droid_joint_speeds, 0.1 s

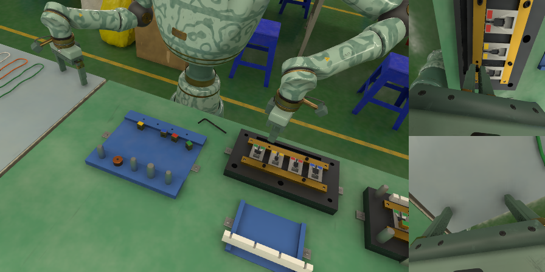R joints 6 -2 14 102 130 131 118, 358 -310 14, 0 0 -100, 0 -100 0, 110. L joints -50 66 17 130 77 -85 152, 202 409 85, 0 0 -100, 100 10 0, 8. Torso joints 432. Base. Camera 794 529 644, -59 -35 -73, -60 80 11

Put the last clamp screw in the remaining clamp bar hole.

[-0.01, -0.01, 0.00, 0.01, 0.01, -0.02, 0.00, 0.00, 0.06, -0.02, -0.09, -0.04, -0.06, 0.04, -0.03, 1.00, 0.003, 0.000, 0.000, 0.00]
